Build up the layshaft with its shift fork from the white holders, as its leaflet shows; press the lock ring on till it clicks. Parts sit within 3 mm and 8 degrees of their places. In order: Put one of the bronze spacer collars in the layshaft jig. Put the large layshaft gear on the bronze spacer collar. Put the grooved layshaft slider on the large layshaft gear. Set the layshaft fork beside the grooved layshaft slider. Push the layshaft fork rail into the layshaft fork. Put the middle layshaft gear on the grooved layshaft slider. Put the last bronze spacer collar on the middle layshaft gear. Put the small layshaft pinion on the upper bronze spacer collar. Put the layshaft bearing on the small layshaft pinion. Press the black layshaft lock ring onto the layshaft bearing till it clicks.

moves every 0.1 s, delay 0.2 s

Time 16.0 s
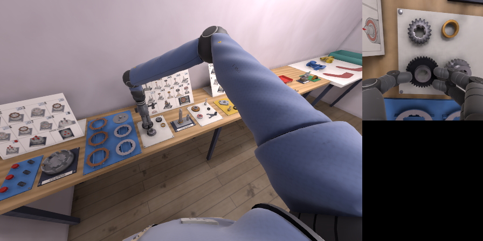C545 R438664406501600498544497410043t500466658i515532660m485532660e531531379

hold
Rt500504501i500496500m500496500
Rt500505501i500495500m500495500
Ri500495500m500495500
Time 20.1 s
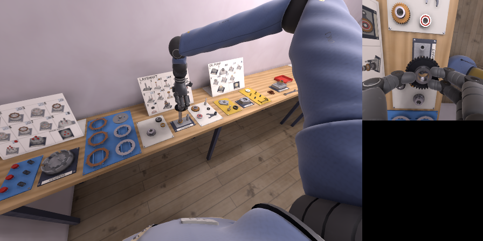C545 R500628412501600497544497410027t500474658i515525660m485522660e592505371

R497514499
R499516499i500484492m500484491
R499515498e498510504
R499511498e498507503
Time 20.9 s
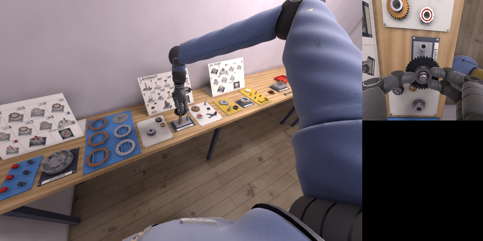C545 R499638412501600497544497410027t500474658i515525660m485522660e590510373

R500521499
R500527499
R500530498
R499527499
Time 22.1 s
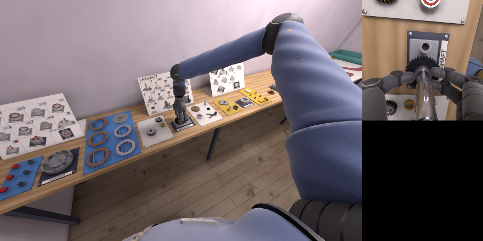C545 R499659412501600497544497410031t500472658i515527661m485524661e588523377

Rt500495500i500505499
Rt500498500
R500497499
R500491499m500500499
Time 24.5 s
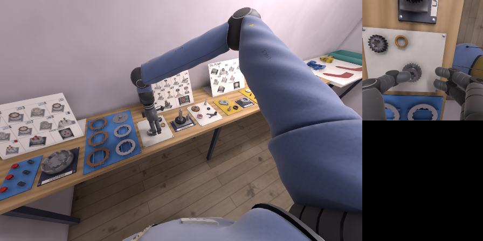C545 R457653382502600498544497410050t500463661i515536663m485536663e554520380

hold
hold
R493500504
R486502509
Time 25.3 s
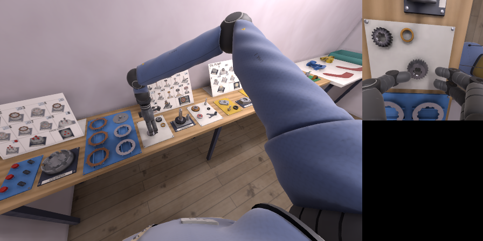C545 R451655386501600498544497410050t500463661i515536663m485536663e548522380

hold
hold
hold
hold
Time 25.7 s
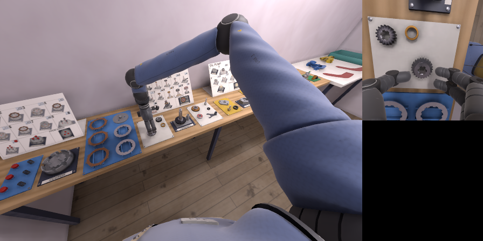C545 R449655387501600498544497410050t500463661i515536663m485536663e546523380

hold
R500505499
R500511499
R500517499
R499518499t500501498i500498497m500499497e496511502
R499516499t500502499i500498500m500499500
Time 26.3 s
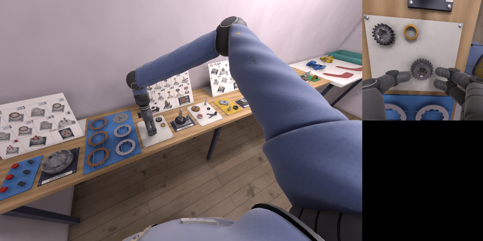C545 R449660387501600498544497410050t500463661i515536663m485536663e545526381

R499510499t500501499i500499500m500501500
R500505498t500500499i500500499m500499499
Rm500499498
R499499499t500500501i500501500m500499500
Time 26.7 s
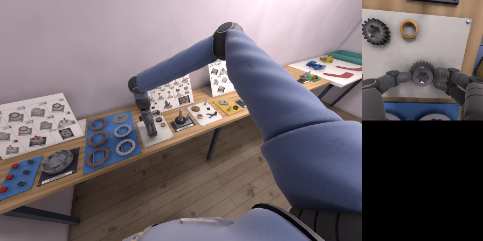C545 R449665387501600498544497410048t500464659i515535662m485536662e544529381

Rt500503500i500496499m500496499
Rt500504500m500495500
Rm500496499
Rt500505500i500495500m500495500
Rt500501500i500495500m500495500
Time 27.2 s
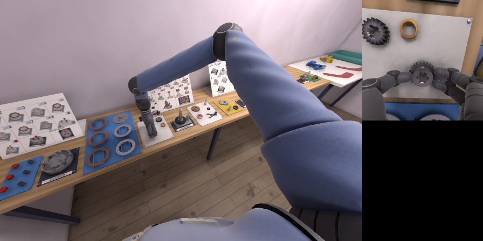C545 R449665387501600498544497410043t500466659i515532660m485532660e544529381

Ri500495500m500495500
Rt500502499i500499499m500498499
Rt500508497i500496498m500496498
Rt500512495i500493497m500493496
Rt500513495i500491497m500491496
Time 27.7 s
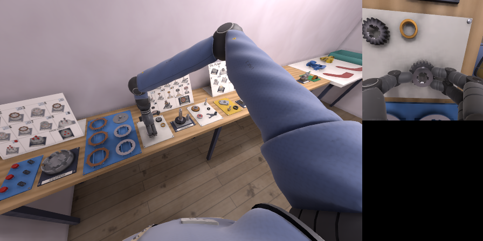C545 R449665387501600498544497410037t500468659i515528660m485527660e544529381

Rt500513495i500490497m500490496
Rt500512495
hold
Ri500490496
hold
R500497499
R500490499
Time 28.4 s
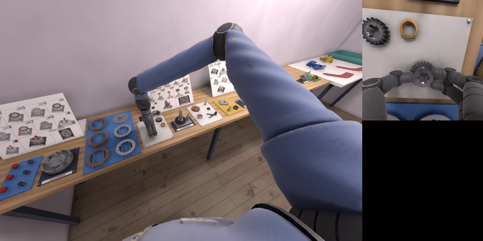C545 R449665387501600498544497410034t500471658i515527660m485527660e544529381

R501481500500501500500
R507467503500503500500
R516456507500505500500
R528453513500508500500
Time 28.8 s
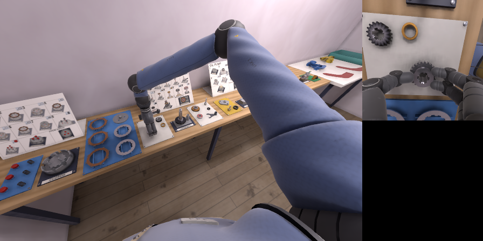C545 R451658388501600498542497409034t500471658i515527660m485527660e547525381

R539457517500510500500e541477495
R542461520500511500500e543478493
R544460521499512499500e543480492
R542461519499512499500e541482491
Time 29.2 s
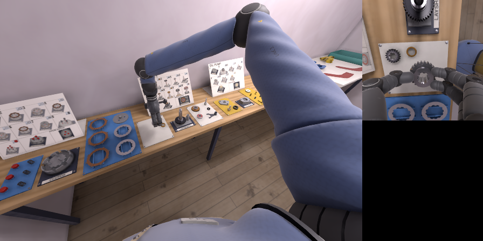C545 R463643394500600498532498405034t500471658i515527660m485527660e559517379

R542462520500512499500e540482489
R546470522500513499500e540487489
R549478523500514499500e541494490
R546490521500513499500e537500492
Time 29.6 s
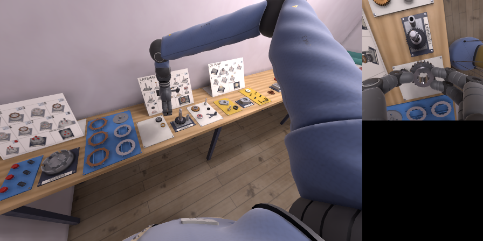C545 R484626404500600498512498401034t500471658i515527660m485527660e582507374

R538499517500511500500e528506495
R521507509500506500500e514508499
R508509503500502499500
R500506500
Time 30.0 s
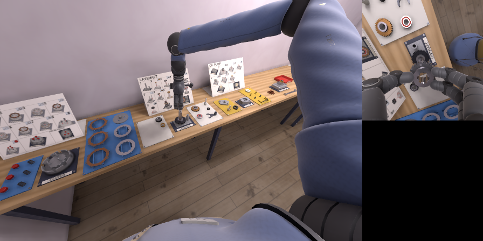C545 R499626411499600497497497400034t500471658i515527660m485527660e594508371

hold
hold
hold
R500504499
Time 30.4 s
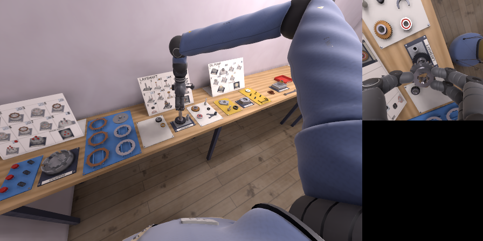C545 R500628412500600497497497400034t500471658i515527660m485527660e594509372

R499510499
R499516499500499500500
R499517499
R500515499
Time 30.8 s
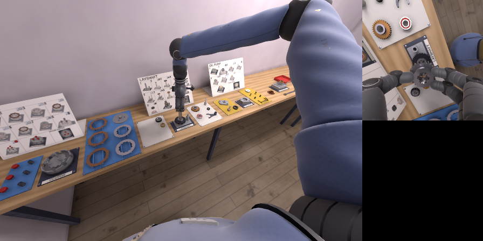C545 R500631412500600497497497400034t500471658i515527660m485527660e594510372

R499511498
R499510498
R499511498
R500514499
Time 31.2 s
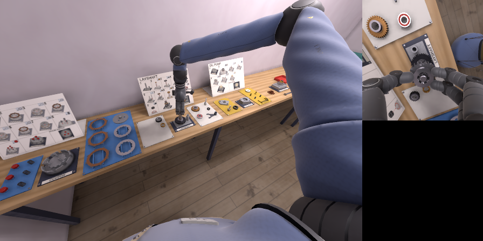C545 R500638412500600497498497400034t500471658i515527660m485527660e594515374

R500518499e498512504
R500523498e496516505
R500526498e497517505
R499521499
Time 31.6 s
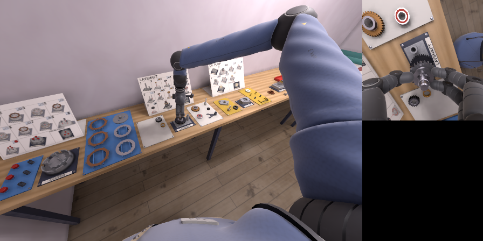C545 R500645412500600497498497400034t500471658i515527660m485527660e593519375

R499513498t500509496i500493497m500492497
R499505498t500503499i500497499m500497499
Rt500499500i500501500m500501500
Rt500498500i500502500m500502500
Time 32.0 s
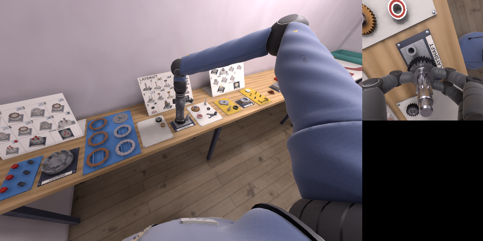C545 R500654412500600497498497400034t500470658i515527660m485527660e592524376

Rt500497500i500503500m500503500
Rt500496500i500504500m500504500
Rt500494502i500507501m500507501
Rt500494503i500505502
Rt500495503
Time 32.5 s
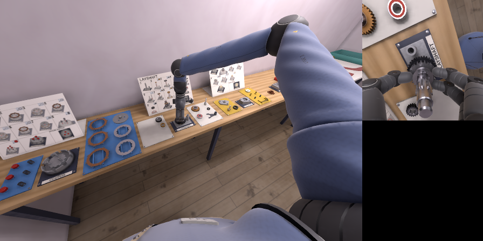C545 R500654412500600497498497400042t500466658i515531660m485531660e592524377

Rt500495502m500501501
hold
hold
R500492499t500497502
R500482499499500500500
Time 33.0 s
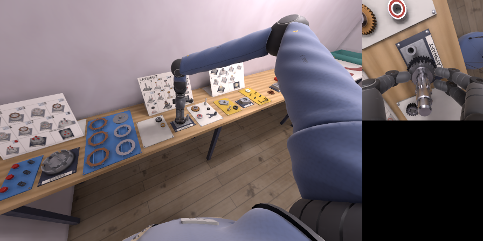C545 R500653412500600498498498400050t500462660i515535662m485536662e592524377

R499467500498500500500t500501500
R499454499497500500500t500503499e501478494
R501447500496500500500e501472492
R506451501496500500500t500506497i500496498m500496498e503474491
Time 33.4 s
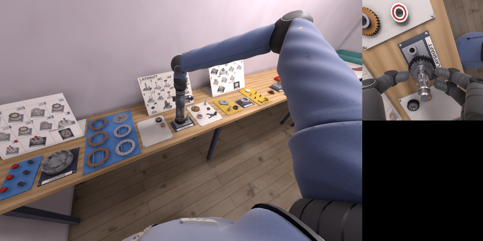C545 R500647412500600496498496400053t500460662i515535662m485535662e593520375

R522472507497497500500t500507498i500494499m500494499
R541495514498493499500t500503499i500498499m500498499
R552512517499492500500i500497500m500497500
R554518518500492500500t500506500i500494500m500495500
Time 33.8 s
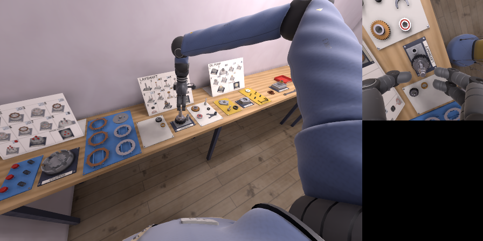C545 R504628414499600492499492400044t500466659i515533661m485533660e596510372

R553521516500492499500i500494500e526509493
R551520516500492499500m500495500e521508494
R552520516501492499500t500502499i500498499m500497499e522511494
R554521517501492500500m500498500e523512493
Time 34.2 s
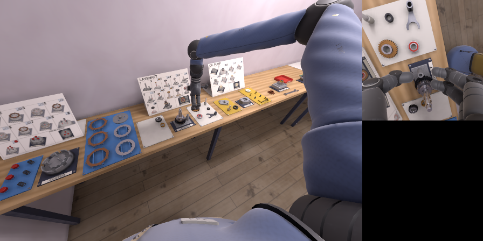C545 R529637422501600490513490401032t500472659i515526661m485527660e610514367

R554521517501492500500i500497499m500497499
R552520517501492500500t500503498i500495498m500495498
R549519515501492499500t500500501i500500501m500501500
R544517513500493499500i500502501m500502501
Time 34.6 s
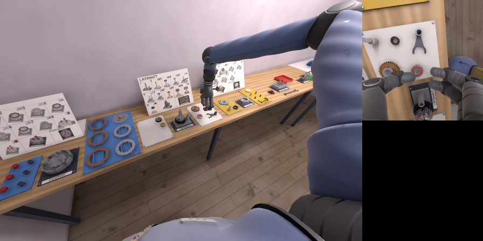C545 R549645429501600491523491403028t500474658i515525660m485525660e618516365

R533512511500495499500
R523508507501497500500e511518499
R512503503e510517499
R505501500
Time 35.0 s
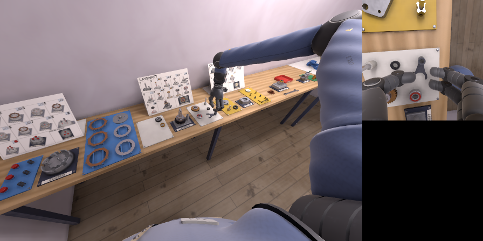C545 R567652435503599490532490406028t500474659i515525660m485525660e624521363

hold
hold
R499498499500499499500
hold
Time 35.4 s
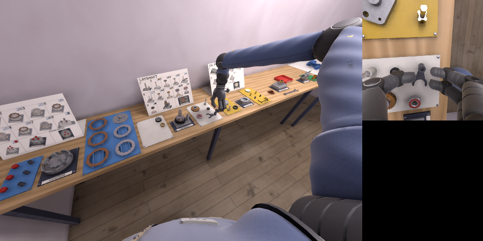C545 R570654436502600491534491406028t500474659i515525660m485525660e627525362

hold
hold
R500506499500502500500
R501515500500504500500
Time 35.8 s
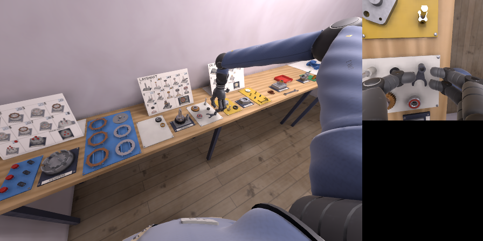C545 R570654436503600491534490407028t500474659i515525660m485525660e626524362

R502523500
R501525499t500501500m500499500
R500520499t500503499i500498499m500498499
R499513498t500501500i500499500m500499500
